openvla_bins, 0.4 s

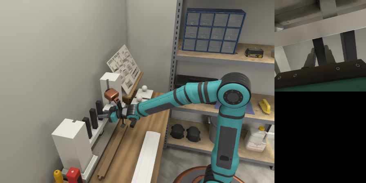R -228 146 1160, -93 10 35, -25 53 -81, 26. Base. Camera 1637, -1 -84 -54

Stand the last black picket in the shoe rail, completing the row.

132 128 127 129 129 127 91 128 128 128
